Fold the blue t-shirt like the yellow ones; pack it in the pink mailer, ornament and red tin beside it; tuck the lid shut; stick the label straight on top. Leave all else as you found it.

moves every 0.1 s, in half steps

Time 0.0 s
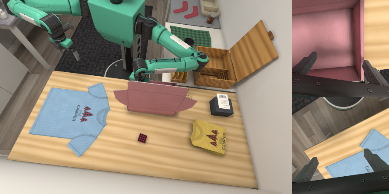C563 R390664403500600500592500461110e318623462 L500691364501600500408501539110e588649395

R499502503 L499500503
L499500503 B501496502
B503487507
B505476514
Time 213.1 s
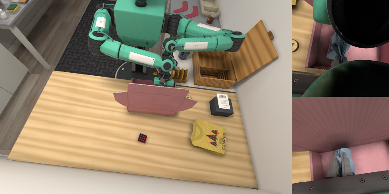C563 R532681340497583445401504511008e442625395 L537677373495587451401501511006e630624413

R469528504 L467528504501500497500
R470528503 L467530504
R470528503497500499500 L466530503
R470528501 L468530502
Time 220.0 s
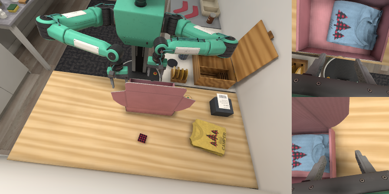C563 R468676357506594466400504492074e379620413 L526674379498599487401500512075e615623400

R443484515517476499500 L553484486521500497500
R453488513514480498503 L543490489518500496503
R462494509511484499500 L530494493514500496500
R472498506507488501500 L520496495508500498500
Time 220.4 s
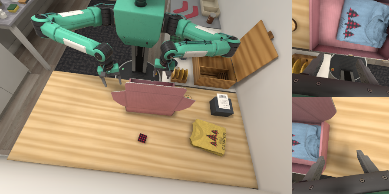C563 R459674359511597477402506479077e370623419 L535671376500600499401500512078e622626404

R485498505 L508498498504500498500
hold
hold
hold
hold
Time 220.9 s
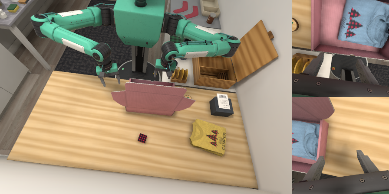C563 R458674359511597478403506477077e369624420 L536671376500600500401500512078e622626405

L504500500500504500500
L513500499500510500500
L522502494500516500500
L530502493500520500503
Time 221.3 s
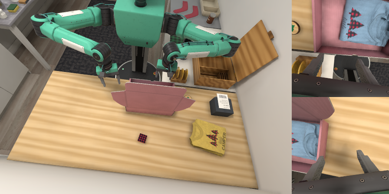C563 R458674359511597478403506477077e369623420 L539672375500600500402500519078e624627406

L535502490500526500500e528514522
L540504490500530500500
L541506490498530501500
L541508490499532498500
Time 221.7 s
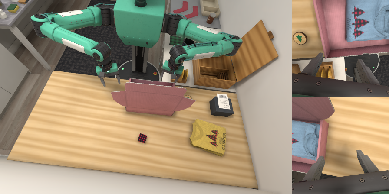C563 R458674359511597478403506477077e369623420 L547673372500600500408500539081e630630411

L541510490499532498500
L539512489500532500500
L540512490500530500500
L540512490500530500503
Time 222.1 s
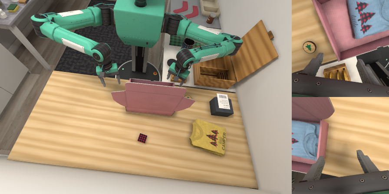C563 R458674359511597478403506477077e369624420 L557675369500600500420500560081e635634416

L540514490500532500500
L540516490499532498500
L538516491497532499500
L538516491498532501500e517510523
